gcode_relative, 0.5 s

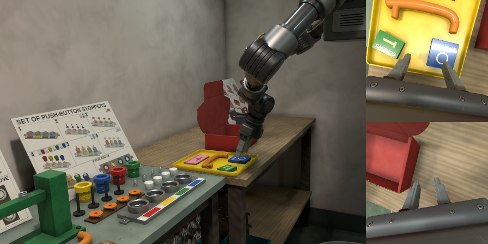R 532 -198 874, 26 26 -93, 49 -86 -10, 30. L 403 255 796, 37 0 -93, -1 -100 0, 67. Base. Camera -69 1464 1160, 51 -84 -18, -86 -51 -5

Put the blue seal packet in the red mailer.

T2 G91 G1 X19.6 Y-32.4 Z7.2 A0.0 B-2.0 C-0.1 S81.9
